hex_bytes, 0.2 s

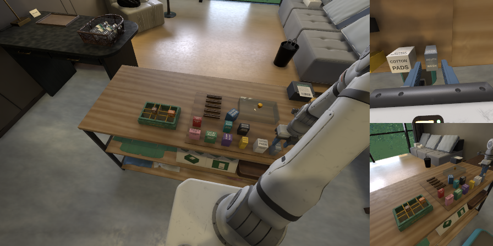R 454 672 348, 0 100 0, 98 0 -20, 41. Base. Camera 770, 0 82 57, 100 0 0

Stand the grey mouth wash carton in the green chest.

7FE80080F800800800A19800800800
